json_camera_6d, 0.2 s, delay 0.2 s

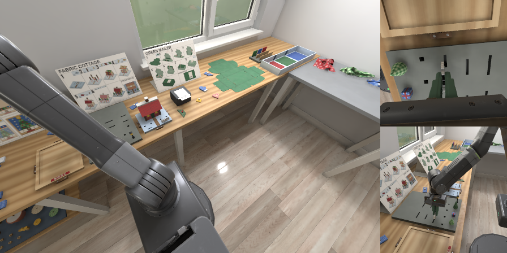R -555 58 760, 0 60 80, -55 -67 51, 5. Base. Camera 706, 0 -60 -80
{"arm": {"position": [-0.555, 0.058, 0.760], "rotation": [-0.837, 0.435, -0.331, -0.547, -0.667, 0.505], "gripper": 0.005}, "base": [0.000, 0.000, 0.000]}

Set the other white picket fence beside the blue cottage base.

{"arm": {"position": [-0.464, 0.027, 0.768], "rotation": [-0.838, 0.436, -0.330, -0.546, -0.667, 0.507], "gripper": 0.000}, "base": [0.000, 0.000, 0.000]}
